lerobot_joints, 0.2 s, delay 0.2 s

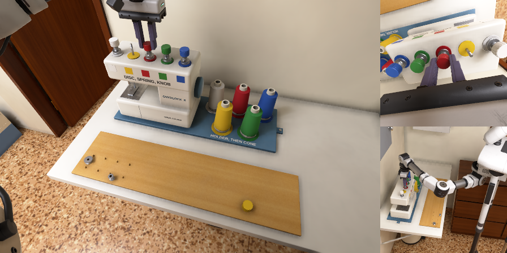R joints -67 95 77 87 -94 -103 141, 751 224 281, 0 0 -100, -32 95 0, 25. Torso joints 663. Base. Camera 342 -194 588, 54 37 -76, 55 -83 -1
{"j1.pos": -67.1, "j2.pos": 94.9, "j3.pos": 77.3, "j4.pos": 87.0, "j5.pos": -94.3, "j6.pos": -102.9, "j7.pos": 140.5, "grip.pos": 22, "t1.pos": 663.0, "forward.pos": 0.0, "left.pos": 0.0, "turn_left.pos": 0.0}

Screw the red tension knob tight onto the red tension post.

{"j1.pos": -67.1, "j2.pos": 95.2, "j3.pos": 77.8, "j4.pos": 86.9, "j5.pos": -94.7, "j6.pos": -102.6, "j7.pos": 142.7, "grip.pos": 36, "t1.pos": 663.7, "forward.pos": -0.1, "left.pos": -0.1, "turn_left.pos": 0.0}
